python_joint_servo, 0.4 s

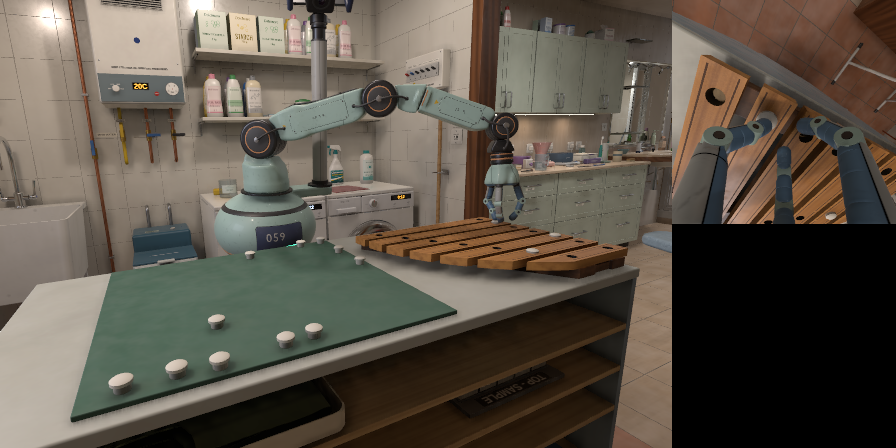R joints -54 66 43 -8 66 57, 426 566 65, 9 1 -100, 100 0 9, 34, tips 0 -24 147, 22 13 147, -22 13 147. Torso joints 317. Base. Camera 1199 -333 294, -88 42 -21, 43 90 -3
arm.servo_j([-0.943, 1.155, 0.742, -0.144, 1.145, 0.995])
arm.gripper.move(0.034)
arm.move_thumb(0.000, -0.024, 0.147)
arm.move_index(0.022, 0.013, 0.147)
arm.move_middle(-0.022, 0.013, 0.147)
torso.move(0.317)
base.move(0.000, 0.000, 0.000)

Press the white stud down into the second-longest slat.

arm.servo_j([-0.941, 1.214, 0.696, -0.158, 1.135, 1.000])
arm.move_index(0.022, 0.012, 0.147)
arm.move_middle(-0.021, 0.013, 0.147)
